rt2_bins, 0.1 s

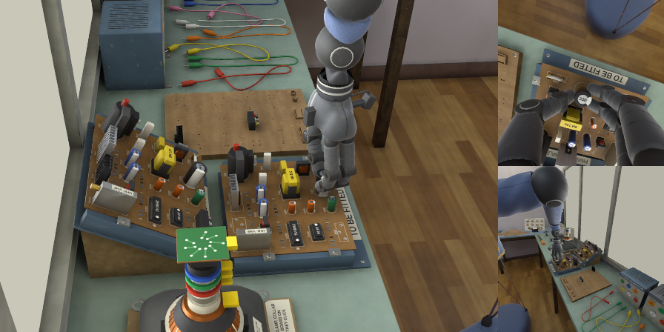R 613 34 837, 0 0 -100, -51 86 0, 18, tips 0 -21 176, 15 20 178, -15 21 178. Base. Camera 624 946 1591, 11 -76 -64, -99 -16 3

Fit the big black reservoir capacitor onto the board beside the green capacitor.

0 128 128 128 128 128 128 249 128 128 128 128 128 128 128 128 128 128 128 128
